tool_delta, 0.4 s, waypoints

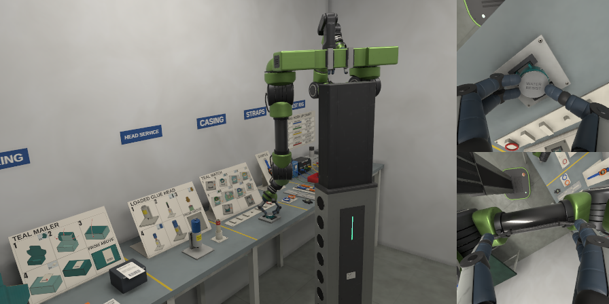R 595 21 1871, 0 100 0, -24 0 97, 126, tips 0 -75 146, 12 74 147, -12 74 147. L 203 843 1898, -3 100 -2, -100 -3 -7, 34, tips 0 26 129, 12 -25 131, -12 -25 131. Base. Camera 1673, -1 23 97, 100 6 0

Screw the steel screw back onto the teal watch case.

R500500500 L501500502501497573485t500492497i500506498m500505499 B500500500
